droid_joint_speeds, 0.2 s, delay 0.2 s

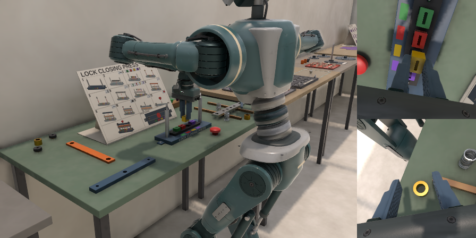R joints 95 98 -125 118 -59 76 -113, 204 -322 63, -35 61 -71, 87 50 0, 48. L joints 92 12 -107 113 -95 74 11, 323 -8 72, 0 1 -100, 100 1 0, 19. Torso joints 385. Base. Camera -470 994 502, 60 -73 -33, -77 -64 0

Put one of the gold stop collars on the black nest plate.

[0.00, 0.00, 0.00, 0.00, 0.00, 0.00, 0.00, 0.56, 0.00, -0.02, 0.00, -0.02, 0.01, 0.00, -0.05, 1.00, 0.000, 0.000, 0.000, 0.00]
